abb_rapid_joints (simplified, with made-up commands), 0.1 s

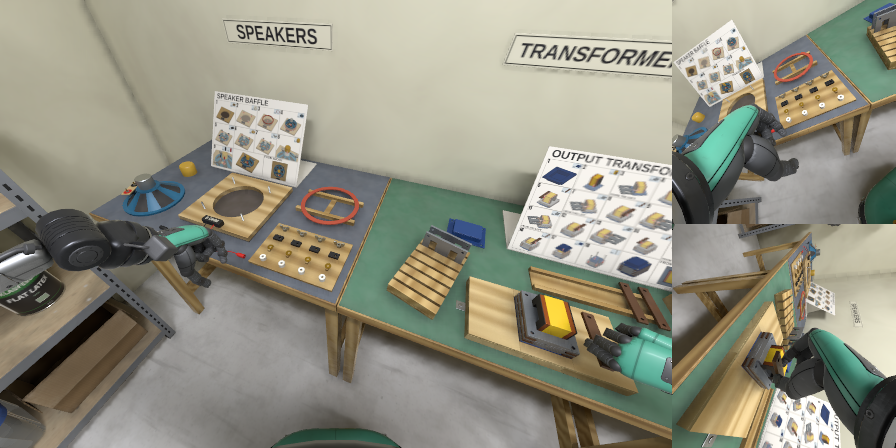R joints -48 23 53 118 98 -62 -121, 266 -479 112, 64 -25 -73, 39 92 2, 5, tips 15 32 124, 16 60 125, 7 45 63, -10 42 56, -22 42 51. L joints -10 76 0 131 62 -51 31, 396 244 169, -4 -17 -98, -97 26 -1, 26, tips 15 -18 125, 15 -75 126, 6 -43 74, -10 -40 66, -22 -39 60. Torso joints 342. Base. Head 0 42. Camera 100 0 583, 72 0 -70, 0 -100 0
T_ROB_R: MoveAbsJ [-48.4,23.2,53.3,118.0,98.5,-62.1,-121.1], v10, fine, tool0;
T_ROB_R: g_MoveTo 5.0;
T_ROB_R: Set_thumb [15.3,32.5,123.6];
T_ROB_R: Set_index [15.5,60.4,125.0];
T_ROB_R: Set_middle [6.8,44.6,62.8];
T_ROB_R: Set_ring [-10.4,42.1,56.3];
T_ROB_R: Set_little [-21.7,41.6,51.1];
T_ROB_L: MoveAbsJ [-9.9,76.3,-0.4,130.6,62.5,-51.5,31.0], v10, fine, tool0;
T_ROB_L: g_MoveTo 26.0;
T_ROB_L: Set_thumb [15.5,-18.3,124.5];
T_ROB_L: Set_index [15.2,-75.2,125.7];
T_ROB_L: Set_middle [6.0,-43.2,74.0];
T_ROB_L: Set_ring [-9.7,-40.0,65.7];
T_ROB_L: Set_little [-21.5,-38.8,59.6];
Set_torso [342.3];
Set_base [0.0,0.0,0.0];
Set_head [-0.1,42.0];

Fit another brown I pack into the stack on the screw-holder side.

T_ROB_R: MoveAbsJ [-48.7,24.4,51.2,117.0,96.4,-62.0,-120.0], v150, fine, tool0;
T_ROB_R: g_MoveTo 0.0;
T_ROB_R: Set_thumb [16.9,50.3,117.2];
T_ROB_R: Set_index [18.6,42.3,118.0];
T_ROB_R: Set_middle [6.7,44.6,62.7];
T_ROB_R: Set_ring [-10.6,42.4,56.0];
T_ROB_R: Set_little [-21.0,40.7,51.7];
T_ROB_L: MoveAbsJ [-10.2,76.3,-0.2,130.7,62.5,-51.4,31.0], v20, fine, tool0;
T_ROB_L: g_MoveTo 25.8;
T_ROB_L: Set_thumb [15.4,-18.5,124.5];
T_ROB_L: Set_index [15.1,-74.9,125.7];
T_ROB_L: Set_middle [5.8,-43.0,73.9];
T_ROB_L: Set_little [-21.4,-38.8,59.6];
Set_base [0.0,0.1,0.0];
